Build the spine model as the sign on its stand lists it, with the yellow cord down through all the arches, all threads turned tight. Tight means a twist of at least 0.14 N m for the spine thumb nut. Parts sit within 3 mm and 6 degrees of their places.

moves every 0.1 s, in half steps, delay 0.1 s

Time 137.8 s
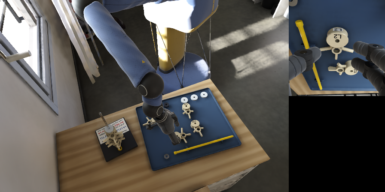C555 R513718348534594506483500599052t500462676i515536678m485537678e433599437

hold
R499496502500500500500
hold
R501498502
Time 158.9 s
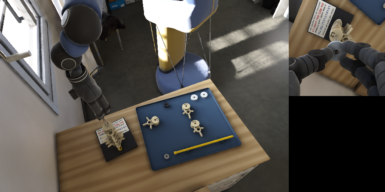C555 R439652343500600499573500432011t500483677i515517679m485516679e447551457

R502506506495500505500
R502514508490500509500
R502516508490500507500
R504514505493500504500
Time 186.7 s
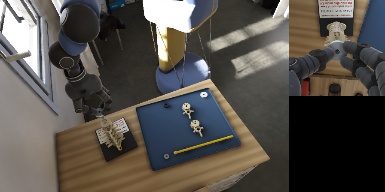C555 R438652343502600498593499537011t500484676i515519679m485517679e448549459

hold
R498504507493500498500
R496512509488500495500
R494516510490500494500
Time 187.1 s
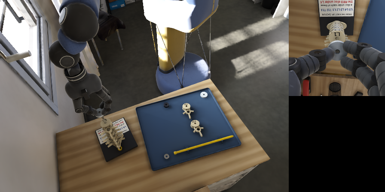C555 R438653344504600493593499537011t500484676i515519679m485518679e443551464

R496518507493500498500
R500510506
hold
hold
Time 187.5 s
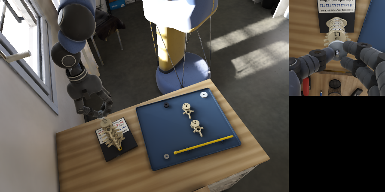C555 R438656344505599490593499537011t500484677i515519679m485517679e438553466

R499496504
R499500504
R500514500507500504500
R501532498514500506500
R503550497512500505500
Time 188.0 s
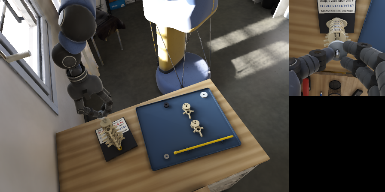C555 R438658344503600494593499537011t500484676i515519679m485517679e442553461

R501554498
R499540502
R499522504
R499508504
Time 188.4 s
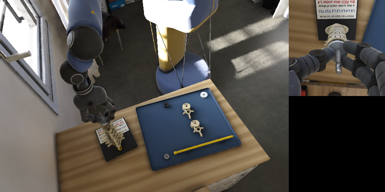C555 R438669343502600498593499537011t500484676i515519679m485517679e441558458

R501500502
hold
hold
Rm500488495
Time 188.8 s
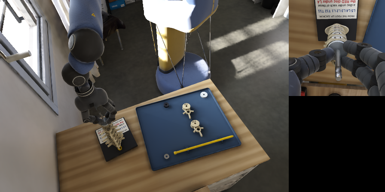C555 R438670343502600498593499537011t500484676i515519679m485517679e441558457

Rt500509496i500491497m500492496
Rt500500499i500497498m500498498
Rt500494500i500502499m500503499
Rt500493500m500504499
Ri500503500m500504500
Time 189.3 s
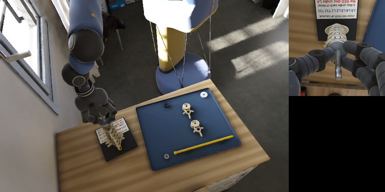C555 R438670343502600498593499537015t500481676i515519678m485518678e441558457

R498496507t500495500i500504500m500504500
R492490523t500489500i500511500m500511500
R485484542t500487500i500513500m500514500
R478478564
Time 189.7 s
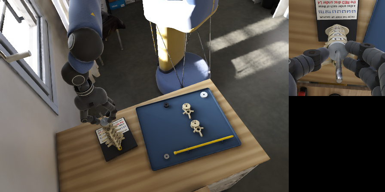C555 R437669346502600498593499537033t500471676i515527678m485526678e438556462

R477480575
R497490565
R528508548
R566532529
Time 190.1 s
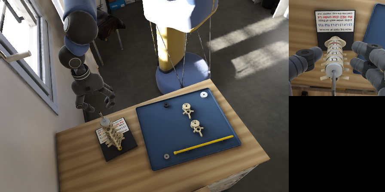C555 R435667360502600497593499537048t500464676i515534678m485535678e432554474

R594546518502502501500
R608554514
R613554517502502499500
R613552517
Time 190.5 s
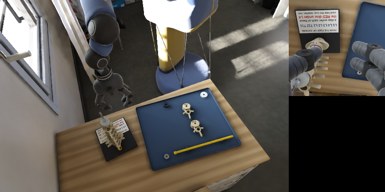C555 R456678364501600498593500536048t500464676i515535678m485535678e431559470

R612554515
R613554510502500499500
R612554508502502499500
R614554506
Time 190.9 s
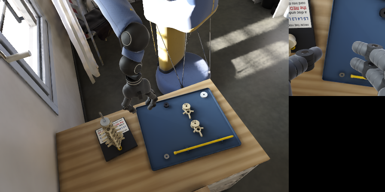C555 R481691366500600499593500535048t500464676i515535678m485535678e432567458

R615552503
R614552500e531556423
R610552499500502500500
R599546497
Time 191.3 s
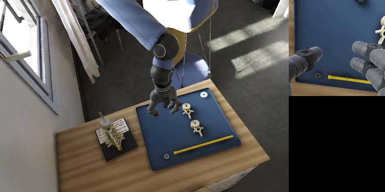C555 R506703366500600500594500535048t500464676i515535678m485535678e439578442

R587538499
R577534500
R570530499e523566448
R564528499e513592449
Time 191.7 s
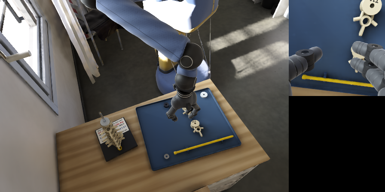C555 R525713365500600500594501534048t500464676i515535678m485535678e446590429

R556524499e513580457
R544518500500502500500e529518471
R530510502e533484483
R516500504499500498500e515488494
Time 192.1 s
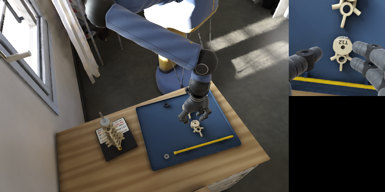C555 R536718364499600500594501533048t500464676i515535678m485535678e452596422

Re500502500
hold
hold
hold
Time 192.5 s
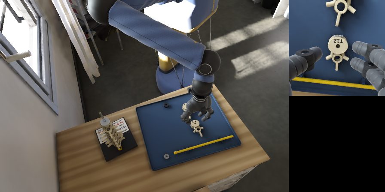C555 R537718365500600500594500533048t500464676i515535678m485535678e452596423

R499508502500498500500
R499524502
R499536502500498500500
R501540502
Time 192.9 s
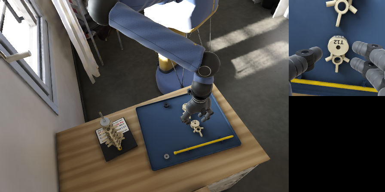C555 R537722365500600500594500534048t500464676i515535678m485535678e452598421

R501534502500498500500
R501524502
hold
hold
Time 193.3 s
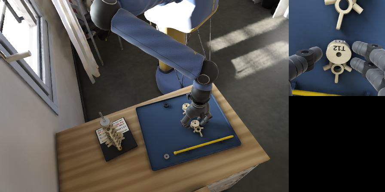C555 R537730365500600501594500535048t500464676i515535678m485535678e453601420

R499496504
Rt500504500i500496500m500497500
Rt500505500i500495500m500496500
Rm500496500
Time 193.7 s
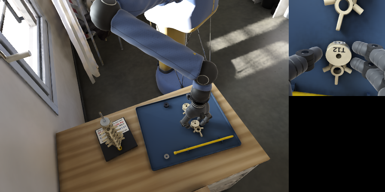C555 R537730365500600500594500535045t500466676i515533678m485534678e452601420

Rt500505500i500495500m500496500
Rt500505500i500495500m500496500
Rm500496500
Rt500499500i500501500m500496500
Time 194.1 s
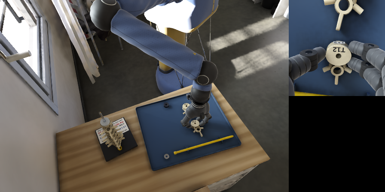C555 R537730365500600500594500535035t500471677i515528678m485529678e452601420

Rt500503499i500498499m500499500
Rt500509497i500493498m500495499
Rt500513496i500491498m500493498
Rt500510497i500493498m500494498
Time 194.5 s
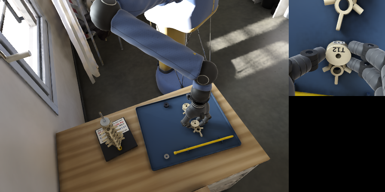C555 R537730365500600500594500535033t500472676i515527678m485528678e452601420

Rt500510497i500492498m500493498
Ri500491498
hold
hold
R501474502
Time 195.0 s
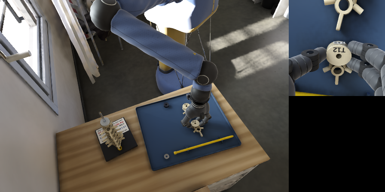C555 R537730365500600500594500535032t500473676i515527678m485528678e452601420

R498448501e500476508
R485426500e506434521
R472414495t500511497m500492498e501420533
R458410489498498501500t500512496i500490497m500491497
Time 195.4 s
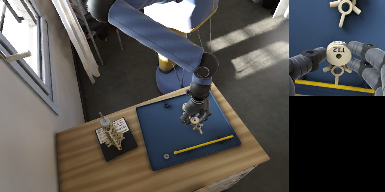C555 R534716364500600500594500535032t500473676i515527678m485528678e452588425

R439420484t500513496i500489497m500490497
R426424479500498500500t500514496
R414420476502496501500i500488497m500489497
R406414474501496502500
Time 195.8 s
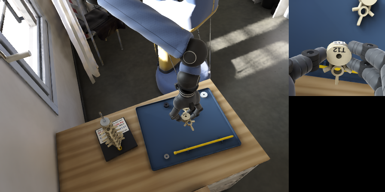C555 R518699359501600500593499537032t500473676i515527678m485528678e445579436

R403412473501496502500t500514495e488448545
R404412475501496502500e497446540
R403412473e502452537
R403414473499498502500e507456531
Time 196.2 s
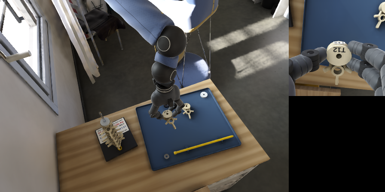C555 R496680352501600500592499540032t500473676i515527678m485528678e443567447

R403414473501496502500
R405412472501496502500
R408416474499496502500e540444516
R408416474e551438513
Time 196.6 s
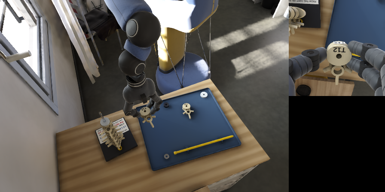C555 R475662346501600500590499543032t500473676i515527678m485528678e447555453

R402418475499496502500e548456501
R396428477e539476489
R397450481500498500500
R403468485500498500500
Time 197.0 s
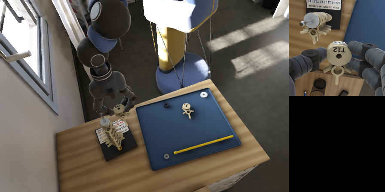C555 R453647340501600500589499545032t500473676i515527678m485528678e455548454

R425484492499498502500
R450492499
R476496503
hold
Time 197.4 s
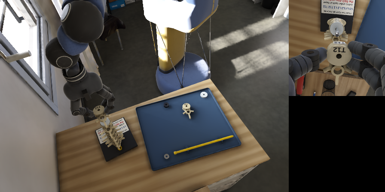C555 R440645338500600500589500546032t500473676i515527678m485528678e456548453

hold
hold
hold
R492506517
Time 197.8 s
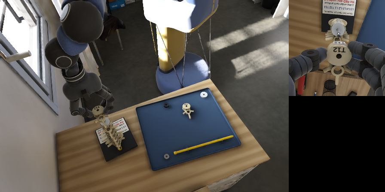C555 R440645338500600500589500546032t500473676i515527678m485528678e456548453

R483514530501500498500
R485520527
R492522517501502498500
R498518509
